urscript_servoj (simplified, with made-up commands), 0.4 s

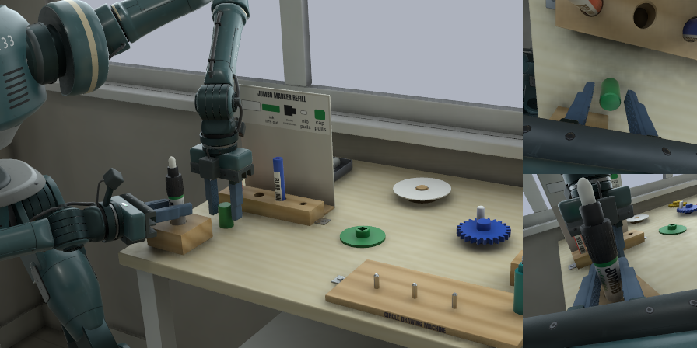R joints 45 7 -83 90 -80 9 -56, 346 252 828, 5 99 -9, 100 -5 1, 25. L joints -40 118 12 123 93 -52 155, 343 344 791, 0 -1 -100, 94 34 -1, 42. Torso joints 304. Base. Camera 1626 -399 1433, -78 51 -36, 56 82 -7
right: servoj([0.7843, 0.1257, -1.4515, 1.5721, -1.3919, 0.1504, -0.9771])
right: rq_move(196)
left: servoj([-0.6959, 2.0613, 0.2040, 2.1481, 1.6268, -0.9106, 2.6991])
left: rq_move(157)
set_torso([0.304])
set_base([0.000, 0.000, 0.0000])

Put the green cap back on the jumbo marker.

right: servoj([0.7827, 0.1257, -1.4497, 1.5721, -1.3910, 0.1520, -0.9794])
right: rq_move(255)
left: servoj([-0.7394, 2.0682, 0.2096, 2.1383, 1.6014, -0.8788, 2.7136])
